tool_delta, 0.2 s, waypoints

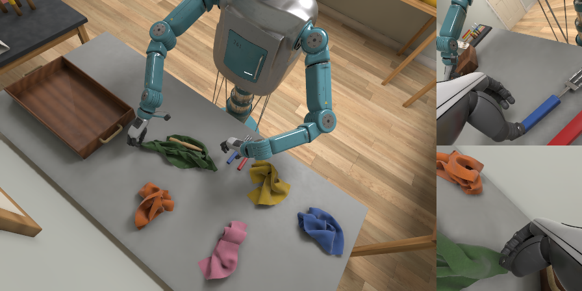R -243 963 514, -8 99 -11, -59 -14 -79, 0, tips 16 42 123, 21 56 124, 5 57 124. L 173 929 470, 0 100 0, 78 0 -62, 39, tips 15 -20 124, 22 -74 125, 5 -74 125. Base. Camera 1792, 10 87 48, 99 -12 0

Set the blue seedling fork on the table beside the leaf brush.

R500500500500500500501t500505498i500495498m500499500 L498494494500500486501t500501500i500499500m500499500 B500499500
